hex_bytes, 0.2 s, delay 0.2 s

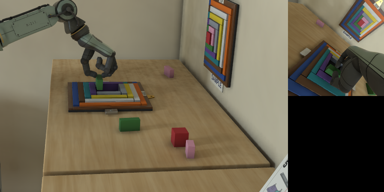R -131 483 1550, -1 100 -4, 99 2 15, 6, tips 22 37 129, 24 70 131, 8 54 75, -13 51 67. Base. Camera 542, 1 33 94, 100 -5 0

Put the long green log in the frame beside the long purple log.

7FE7EF8398048C77FDFFF800800800800800800800800800800800800800800800
